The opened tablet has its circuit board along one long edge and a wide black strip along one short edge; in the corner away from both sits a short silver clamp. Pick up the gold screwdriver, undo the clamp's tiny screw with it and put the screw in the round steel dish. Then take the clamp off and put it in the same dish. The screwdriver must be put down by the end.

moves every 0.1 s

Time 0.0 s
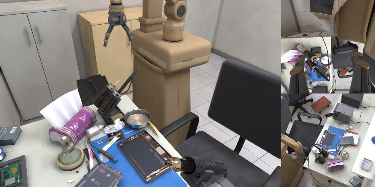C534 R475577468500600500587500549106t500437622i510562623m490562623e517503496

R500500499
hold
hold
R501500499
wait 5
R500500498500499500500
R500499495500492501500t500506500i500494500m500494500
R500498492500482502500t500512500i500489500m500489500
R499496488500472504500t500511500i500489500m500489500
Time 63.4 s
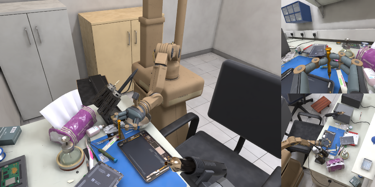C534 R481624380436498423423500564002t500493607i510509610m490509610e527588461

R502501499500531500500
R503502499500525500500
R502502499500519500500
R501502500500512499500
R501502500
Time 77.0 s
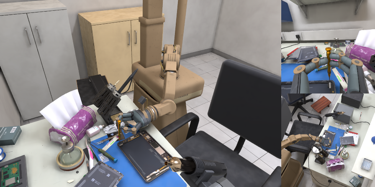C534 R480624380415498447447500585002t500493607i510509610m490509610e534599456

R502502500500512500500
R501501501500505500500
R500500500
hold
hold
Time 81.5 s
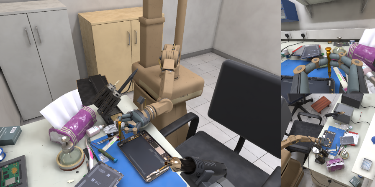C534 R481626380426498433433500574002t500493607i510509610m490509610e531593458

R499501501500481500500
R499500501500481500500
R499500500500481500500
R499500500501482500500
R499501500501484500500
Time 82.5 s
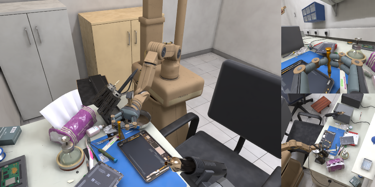C534 R481626381465499406406500535002t500493607i510509610m490509610e517587465

R500496499500502500500
R501496499500508500500
R502498498500515501500
R502499498500523501500
R501499498500529500500
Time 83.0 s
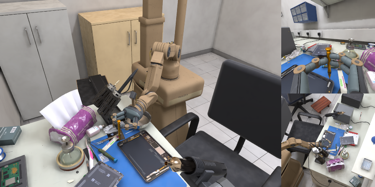C534 R480624380450498414414500550002t500493607i510510610m490509610e524587462

R502499498500531500500
R503501498500530500500
R502502499500525500500
R502502499500520500500
R501502500500512500500
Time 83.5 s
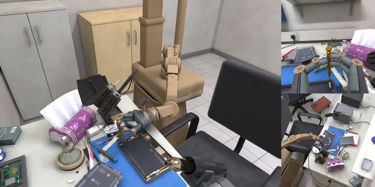C534 R480625380412498453453500588002t500493607i510510610m490509610e536605456

hold
R500500500
hold
hold
hold
R500501499
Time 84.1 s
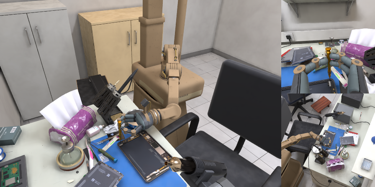C534 R481625380410498456456500590002t500493607i510510610m490509611e536608455

R500502499
R500503500500500499500
hold
hold
hold
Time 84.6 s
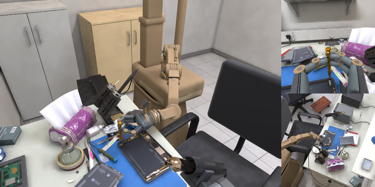C534 R481626380410499456456500590002t500493607i510510610m490509611e536609455

R500500500500495501500
R500500500500490501500
R499500500500486500500
R498500500500483499500
R498500501500482499500
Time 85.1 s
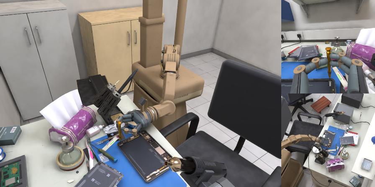C534 R481626380421498439439500579002t500493607i510510610m490509611e533596457

R499500501500481500500
R499500500500481500500
R499501500501481500500
R499501500501481500500
R499500500500481500500
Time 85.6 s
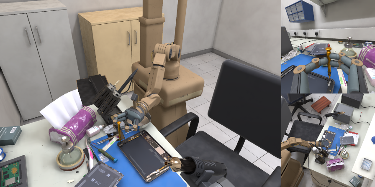C534 R480626380448499415415500552002t500493607i510510610m490509610e523588462

R499500500500484500500
R500500500500488500500
R500500500500493500500
hold
hold
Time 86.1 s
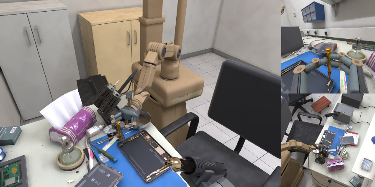C534 R480626380464499407407501536002t500493607i510510610m490509611e517587465

hold
R501498499t500515483i500488494
R501496499500501501500
R501496499500508501500
R501497499500516500500
